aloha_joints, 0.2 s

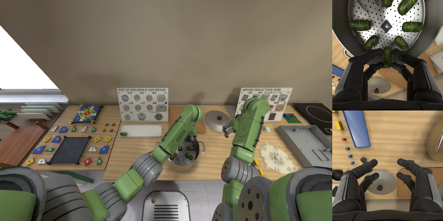R joints 30 -12 79 46 122 146 2, 455 -413 202, 0 0 -100, 0 100 0, 43, tips 18 -30 146, 18 30 146, -18 30 146, -18 -30 146. L joints -42 9 47 57 126 140 35, 451 -136 174, 5 -4 -100, 68 73 0, 20, tips 18 18 146, 18 -18 146, -18 -17 146, -18 18 146. Torso joints 848. Base. Head 0 49. Camera 111 -3 831, 65 0 -76, 0 -100 0
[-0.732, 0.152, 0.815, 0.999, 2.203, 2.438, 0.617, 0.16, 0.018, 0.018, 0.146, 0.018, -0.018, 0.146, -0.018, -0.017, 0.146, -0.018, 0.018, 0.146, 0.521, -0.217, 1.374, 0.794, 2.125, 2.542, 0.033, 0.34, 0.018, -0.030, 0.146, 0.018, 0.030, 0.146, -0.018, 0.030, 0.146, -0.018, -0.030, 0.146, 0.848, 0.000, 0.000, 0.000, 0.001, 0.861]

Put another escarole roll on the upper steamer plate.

[-0.739, 0.169, 0.714, 1.029, 2.288, 2.329, 0.695, 0.04, 0.019, 0.015, 0.145, 0.019, -0.014, 0.145, -0.017, -0.013, 0.145, -0.017, 0.013, 0.145, 0.520, -0.218, 1.375, 0.795, 2.124, 2.544, 0.033, 0.35, 0.018, -0.030, 0.146, 0.018, 0.030, 0.146, -0.018, 0.030, 0.146, -0.018, -0.030, 0.146, 0.848, 0.000, 0.000, 0.000, -0.002, 0.861]
